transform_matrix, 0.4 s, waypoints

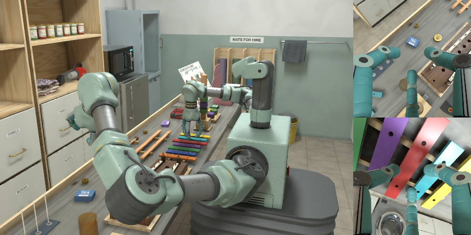R 402 -500 51, 0 0 -100, 1 -100 0, 44, tips 0 -30 147, 25 15 146, -26 15 147. L 492 248 326, 53 -53 -67, -38 -85 37, 43, tips 0 30 147, 26 -15 146, -25 -15 147. Base. Camera -67 1060 665, 31 -90 -30, -94 -33 -1
right matrix: 1.000 0.013 0.001 0.402 0.013 -1.000 0.001 -0.500 0.002 -0.001 -1.000 0.051; gripper: 0.044; thumb: 0.000 -0.030 0.147; index: 0.025 0.015 0.146; middle: -0.026 0.015 0.147
left matrix: 0.762 -0.377 0.527 0.492 -0.054 -0.848 -0.528 0.248 0.646 0.373 -0.666 0.326; gripper: 0.043; thumb: 0.000 0.030 0.147; index: 0.026 -0.015 0.146; middle: -0.025 -0.015 0.147
base: 0.000 0.000 0.000

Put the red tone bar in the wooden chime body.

right matrix: 1.000 0.013 0.001 0.399 0.013 -1.000 0.001 -0.498 0.001 -0.001 -1.000 0.022; index: 0.026 0.015 0.147
left matrix: 0.762 -0.377 0.527 0.491 -0.053 -0.847 -0.528 0.249 0.646 0.374 -0.666 0.326; gripper: 0.044; index: 0.025 -0.015 0.147; middle: -0.026 -0.015 0.147
